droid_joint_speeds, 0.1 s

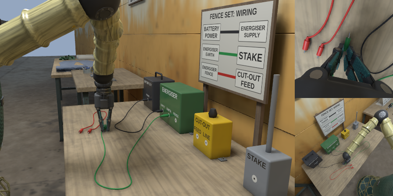R joints 121 26 51 121 -75 -57 5, 590 -27 841, 0 -1 -100, 97 -23 0, 12. Torso joints 554. Base. Camera 337 -1139 1235, 37 90 -23, 93 -38 0

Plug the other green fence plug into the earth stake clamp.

[0.15, 0.04, 0.06, 0.03, 0.17, -0.08, -0.07, 1.00, 0.002, 0.000, 0.000, 0.00]
